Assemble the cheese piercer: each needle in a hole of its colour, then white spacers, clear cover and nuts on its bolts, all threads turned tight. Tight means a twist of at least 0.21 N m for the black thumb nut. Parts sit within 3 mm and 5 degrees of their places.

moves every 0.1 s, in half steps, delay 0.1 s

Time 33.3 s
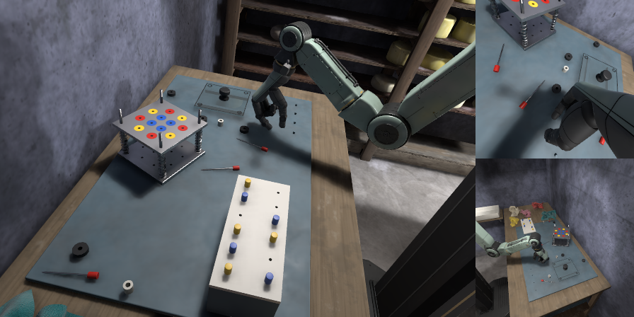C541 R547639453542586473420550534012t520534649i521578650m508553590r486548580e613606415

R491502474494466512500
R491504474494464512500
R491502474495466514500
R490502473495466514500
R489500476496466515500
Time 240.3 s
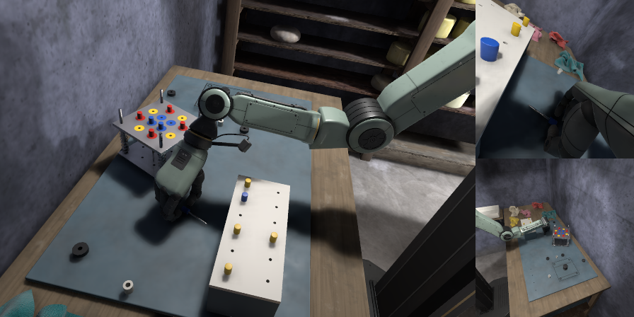C541 R485650372500600500441500419011t522535628i523578631m508552589r487548580e584595395

hold
hold
Rt500503500i500496500
Rt500505500i501495500
Ri501495500
Ri501495500
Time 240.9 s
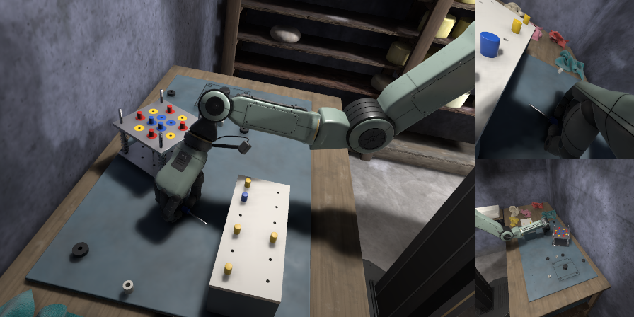C541 R485651372500600500441500419007t522537629i524575631m508552589r487548580e584595395

Ri500495500
Rt500501500i500495500
Rt500503500i500495500
Rt500499500i500499500
Rt500502499i500498498m500500499r500500499
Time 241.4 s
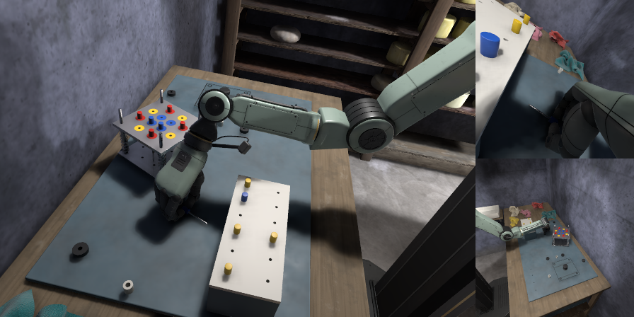C541 R485651372500600500441500419001t522540629i524568631m508552589r487548580e584595395

Rt501503498i501497497m500500496r500500496
R500496500i501497498
R500486500t501504498i501497499m500500496r500500496
R500478500t500504499m500500496r500500497
R500478500m500500496r500500497
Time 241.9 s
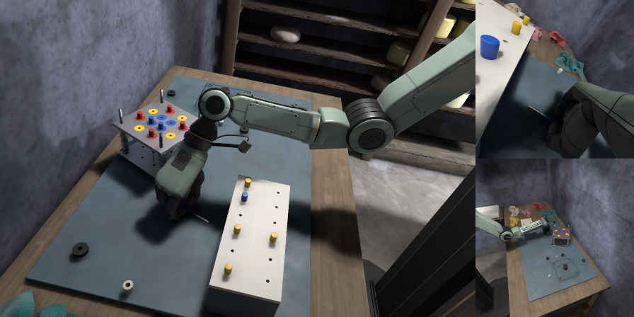C541 R485650372500600500441500419000t522541628i525568630m508553585r487548575e584595395

R500474500i500496499m500500496r500501497
R500468500500502500500
R500468500500506500500m500501497r500501498
R502478499500510500500
R500500497500512500500r500501498
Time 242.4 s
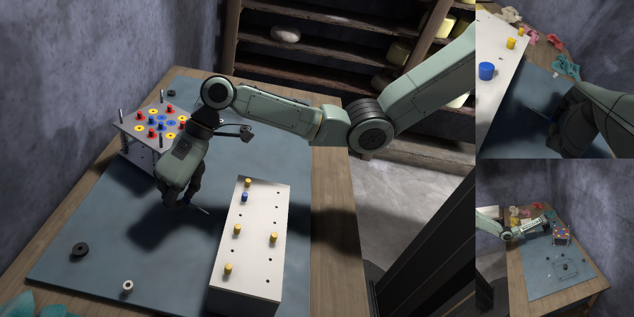C541 R485642372500600500439500421000t522541628i524567631m508553579r487550571e584595395

R499526498500510500500
R500536500500506500500
R500530500
R500524500
R500520500
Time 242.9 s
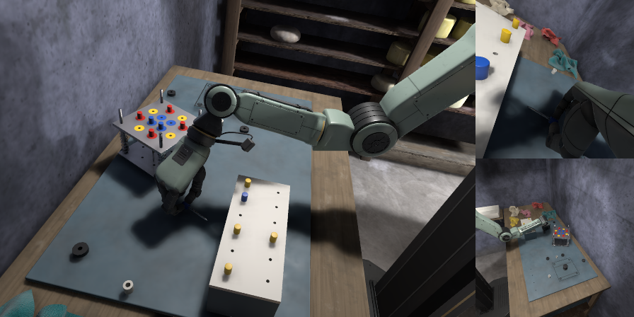C541 R485647372500600500433500425000t522541628i524567631m508554578r487551569e587597394

R502514499
R500506500
R500502500
hold
hold
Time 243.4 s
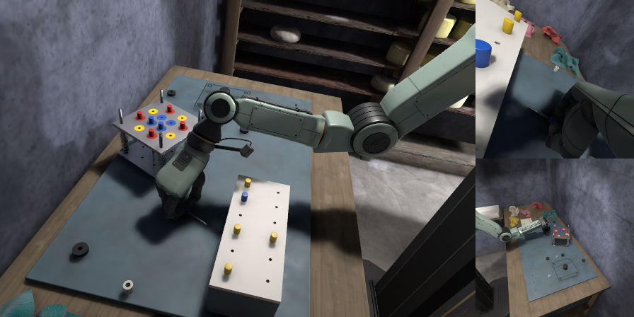C541 R485651372500600500434500425000t522541628i524567631m508554578r487551569e587597394

Rt500502499i500498499
Rt500501500i500499500
Rt500499500i500501500
Rt500499500
Rt500499500i500501500
Rt500498500i500501500
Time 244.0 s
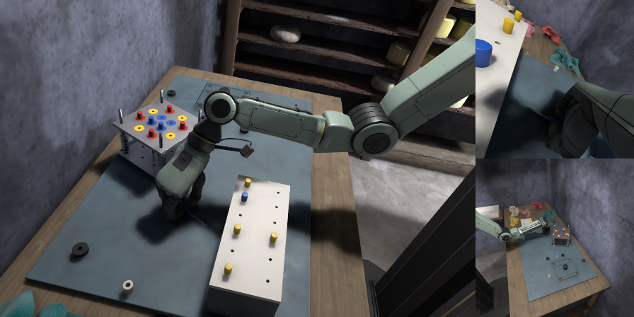C541 R485651372500600500434500425002t522540629i524569631m508554578r487551569e587597394

Rt500495500i499505500m500500501r500500501
Rt500494500i499508499m500499505r500499505
Rt500497500m500500507r500499507
Rt501500500m500500507r500499507
Rm500500506r500499505
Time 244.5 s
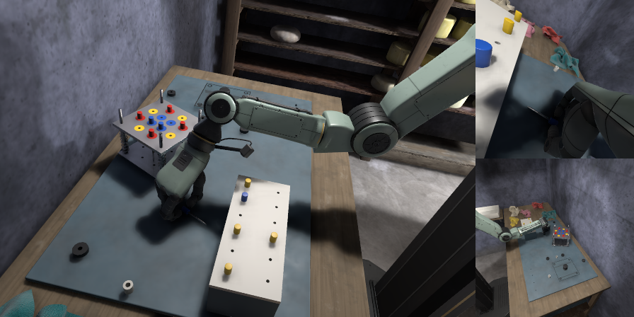C541 R485651372500600500434500425011t522534629i523576631m508553583r487550574e587597394

Rr500499503
R500498500
Rm500500501r500500501
hold
hold
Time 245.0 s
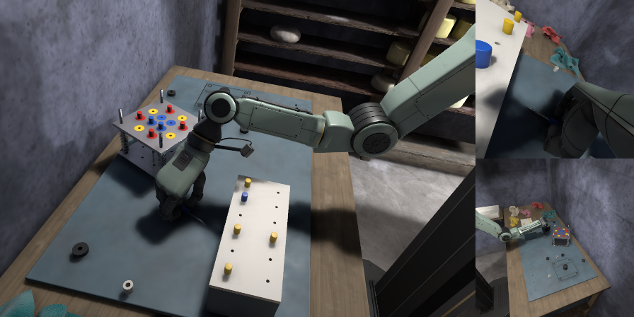C541 R485650372500600500434500425011t522535629i523577631m508553589r487548579e587597394

R500492500
R500478500
R500464500
R500456500
R500454500
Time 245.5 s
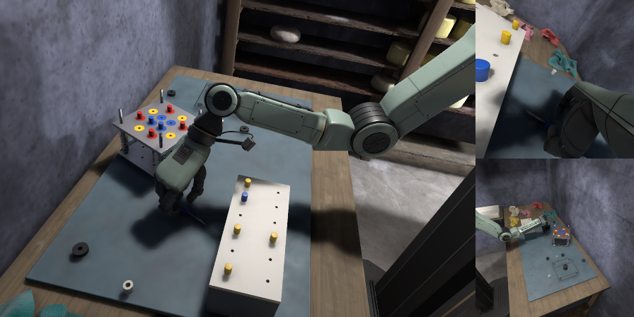C541 R485645372500600500434500425011t522535629i523577631m508553589r487548579e587597394

R500460500
R500472500
hold
hold
R500500500
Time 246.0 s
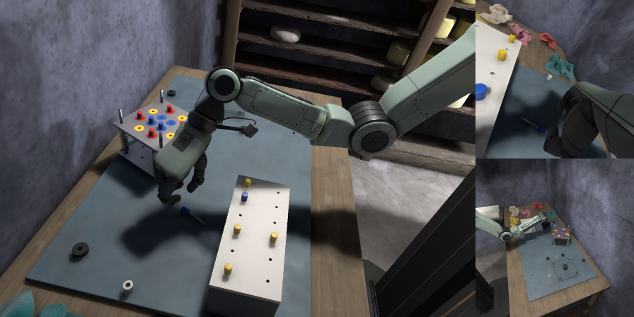C541 R485637372500600500434500425011t522535629i523577631m508553589r487548579e586596394

hold
R500508500500498500500t500499500i500501500
R500522500500492500500
R500534500500488500500
R497540500500486500500
R498540501500488500500
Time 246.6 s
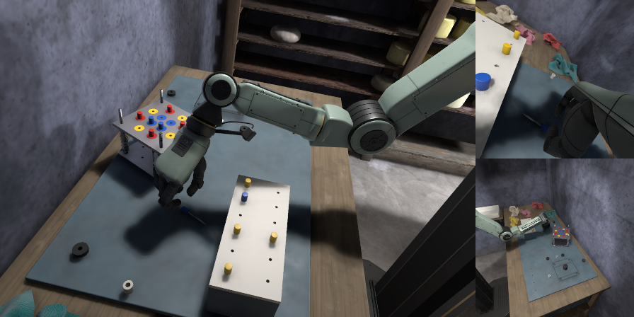C541 R485641372500600500438500422012t522534629i523578631m508553589r487548579e585595394

R500536500
R502528499
R502520499
R501514502
hold
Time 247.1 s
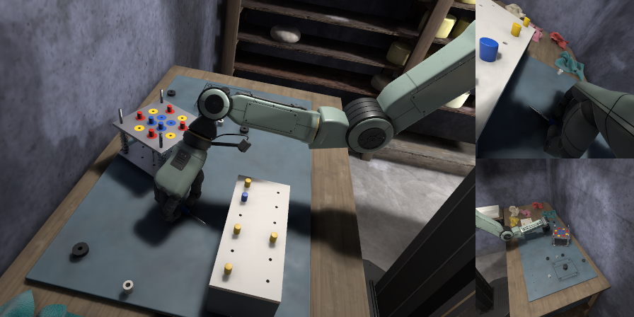C541 R485650372500600500442500419012t522534629i523578631m508553589r487548579e584594395

hold
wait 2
Rt500503500i500496500
Rt500505500i501495500
Ri501495500
Ri501495500
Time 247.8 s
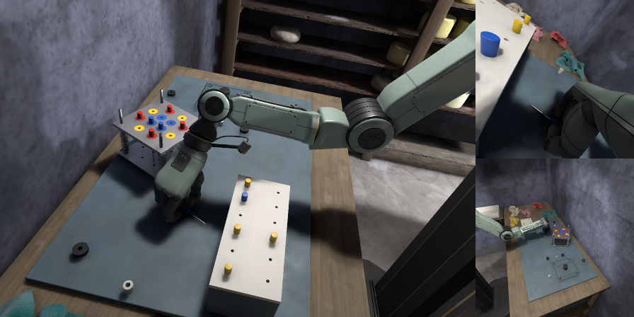C541 R485651372500600500442500419008t522537629i524575631m508553589r487548579e584595395

Ri500495500
Rt500501500i500495500
Rt500502500i501495500
Rt500504500i500499500
Rt500501499i500499499
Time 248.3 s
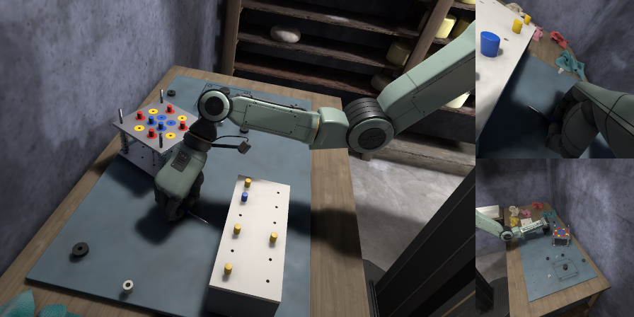C541 R485651372500600500442500419001t522540629i525568631m508553589r487548579e584595395

Rt500503498i500497498m500500497r500500497
R500496500m500500496r500500496
R500486500t501504499i501495498m500500496
R500480500m500500496r500500497
R502478499m500500496r500500497
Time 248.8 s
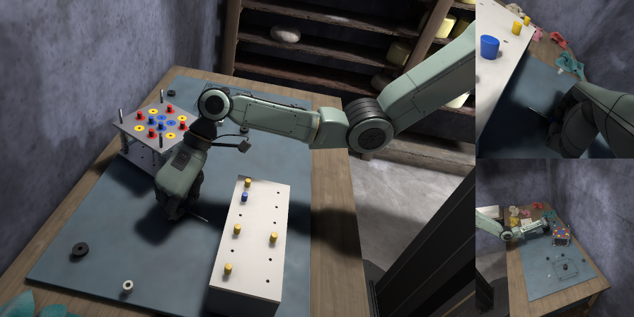C541 R485650372500600500442500419000t522541628i525567631m508553585r487549576e584595395

R502474499m500500496r500500497
R500468500500502500500t500504498m500500496r500501497
R500468500500506500500
R500478500500512500500m500500498r500501498
R500500500500512500500
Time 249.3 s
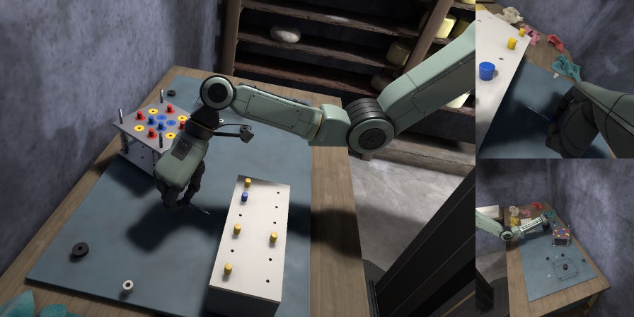C541 R485642372500600500440500420000t522541629i525567631m508553579r487549571e584595395

R500524500500510500500r500501498
R500536500500508500500
R500532500
R503524500
R503520500500500500500
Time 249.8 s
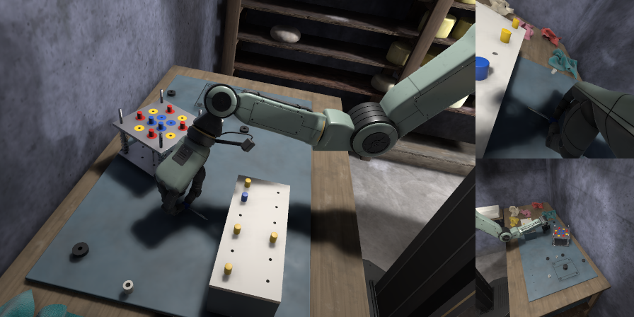C541 R485647372500600500433500425000t522541628i525567631m508553578r487551569e587597394

R500514500
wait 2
R500500500
hold
Rt500502499i500498499
Rt499500500i500499500
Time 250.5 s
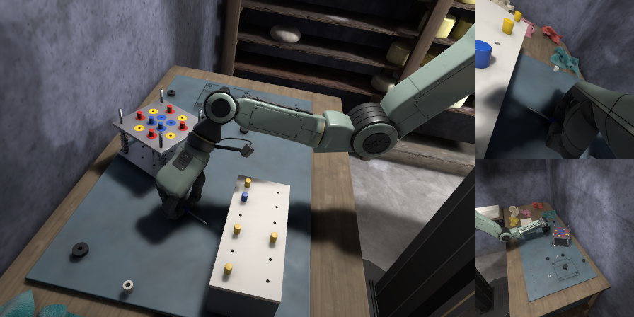C541 R485650372500600500433500425000t522541628i525567631m508553578r487551569e587597394

Rt500499500i500501500
hold
Rt501499500i500501500
Rt500499500i500501500
Rt500495500i499505500m500500501r500500501
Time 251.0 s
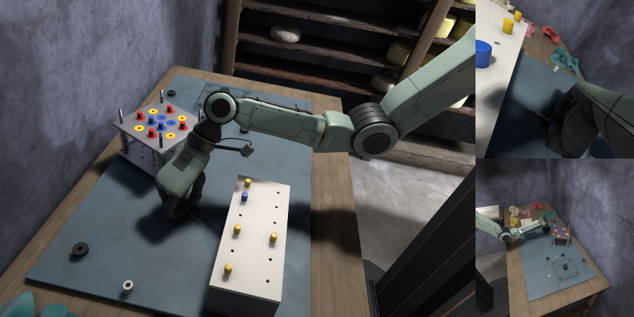C541 R485650372500600500433500425002t522539629i524568631m508553578r487551569e587597394

Rt500494500i499509499m500499505r500499505
Rt500496500m500500507r500499506
Rt500499500i500504500m500500507r500499507
Rt500501500m499500506r500499505
Rr500499504
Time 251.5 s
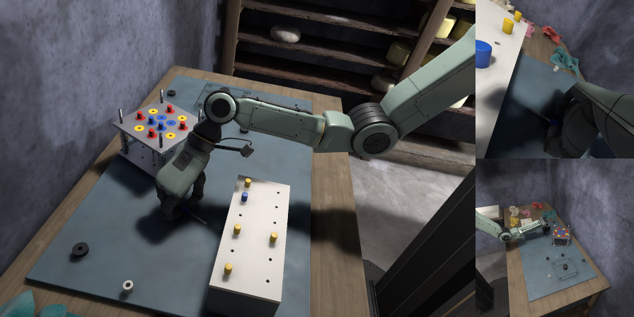C541 R485650372500600500433500425012t522534629i524577630m508553585r487549575e587597394

Rt500501500m500500502
Rm500500501
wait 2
R500492500
R500478500
R500464500
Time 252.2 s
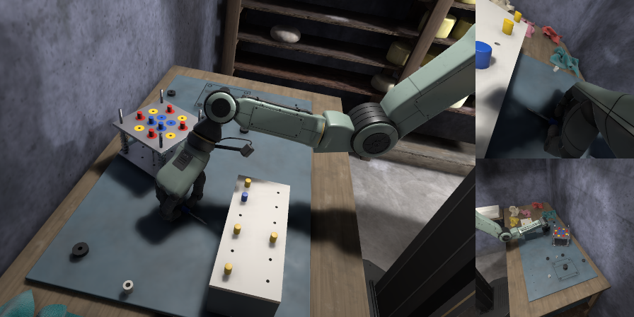C541 R485650372500600500433500425010t522535629i524578631m508552589r487548579e587597394

R500454500
R500454500
R500460500
R500472500
R500488500
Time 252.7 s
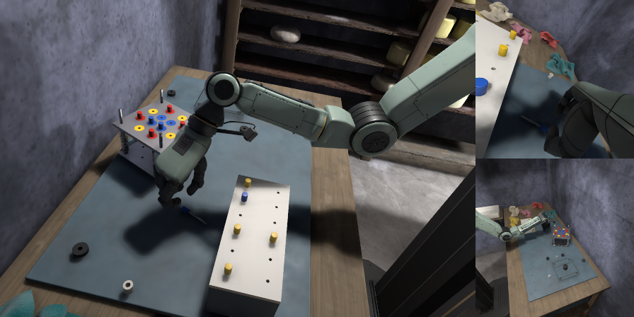C541 R485639372500600500433500425010t522535629i524578631m508552589r487548579e586596394

hold
hold
R500514500500496500500t500499500i499501500
R500530500500490500500
R500540503500486500500
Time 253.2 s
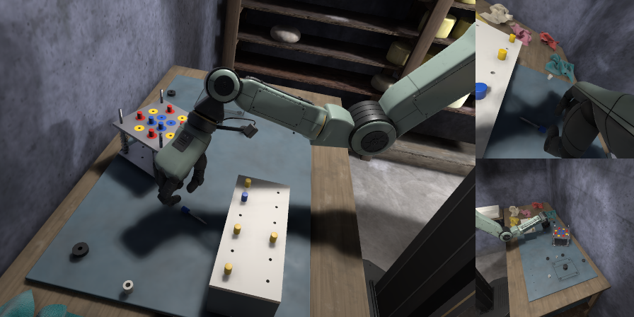C541 R485638372500600500434500425011t522535629i524578631m508552589r487548579e585596394

R500542503500486500500
R500538500500492500500
R500532500
R501524502
R501516502
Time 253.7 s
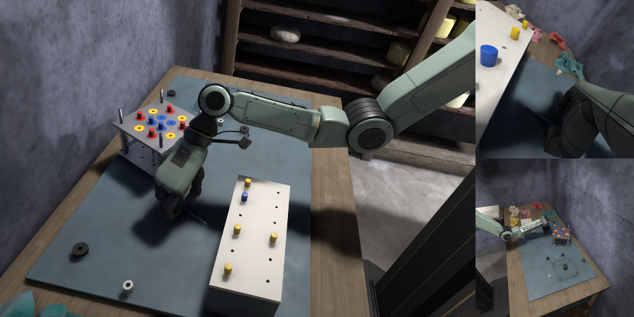C541 R485649372500600500442500419012t522535629i523578631m508552589r487548579e584595395

R502510499
hold
R500500500
hold
Rt500502500i500498500
Rt500505500i500495500
hold
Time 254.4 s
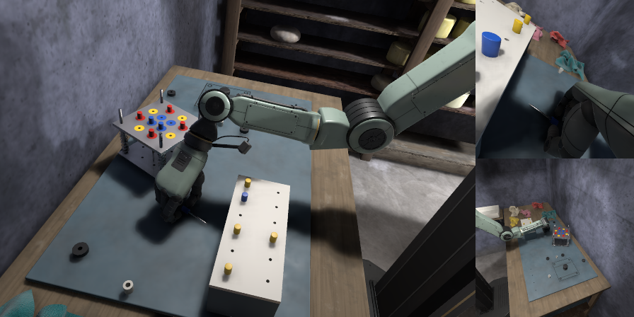C541 R485651372500600500441500419011t522535629i523578631m508552589r487548579e584595395

Ri501495500
Ri501495500
Rt500501500i501495500
Rt500501500i500495500
Rt500503500i500495500
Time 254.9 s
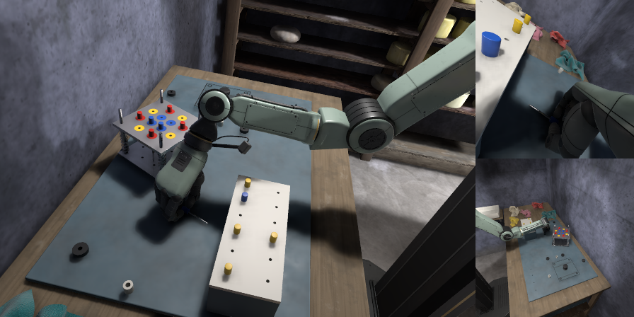C541 R485651372500600500441500419002t522540629i525570631m508552589r487548579e584595395

Rt500499500i500499500
Rt501502498i501498498m500500499r500500499
R500500500t501503498i501497497m500500496r500500496
R500490500
R500480500t500504499i500497499m500500496r500500496
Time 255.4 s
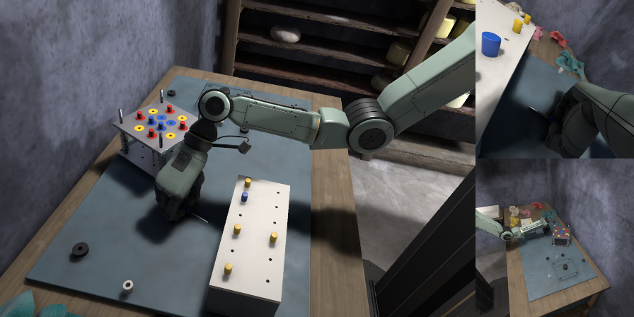C541 R485651372500600500441500419001t522540628i525568630m508552588r487548578e584595395

R500478500m500500496r500500497
R500478500m500500496r500500497
R500472500i501496499m500500496r500501497
R500466500500504500500
R500472500500508500500m500501497r500501498
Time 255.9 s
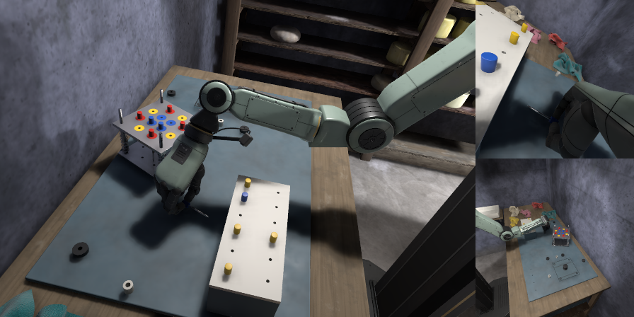C541 R485645372500600500441500419000t522541628i525568631m508552581r487549572e584595395

R502488499500512500500
R502512499500512500500r500501498
R499532498500510500500
R499536498
R500528500
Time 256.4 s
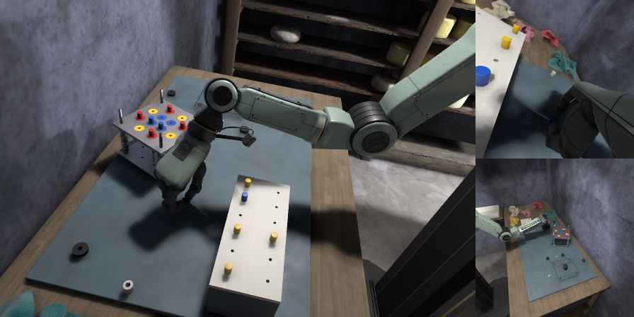C541 R485645372500600500434500425000t522541628i525567631m508553578r487550569e586596394

R500522500
R500518500
R502510499
hold
R500500500
